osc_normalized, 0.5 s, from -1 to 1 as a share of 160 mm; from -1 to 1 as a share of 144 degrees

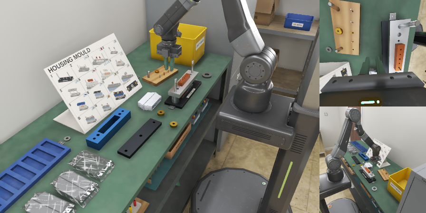R 476 -70 116, -1 0 -100, -100 1 1, 16. Base. Camera -60 1014 761, 39 -71 -59, -88 -47 -2

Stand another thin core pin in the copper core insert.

[0.414, -0.244, -0.289, 0.000, 0.000, 0.000, 0.70, 0.000, 0.000, 0.000]
